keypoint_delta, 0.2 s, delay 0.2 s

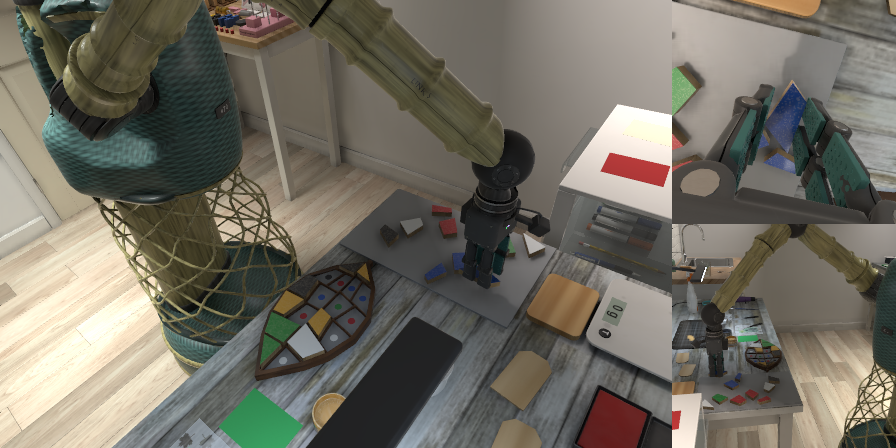R 207 603 545, 0 100 0, -70 0 -71, 30. Camera 668, -6 65 75, 100 10 0

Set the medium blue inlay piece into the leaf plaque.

R446496498475500506523500493
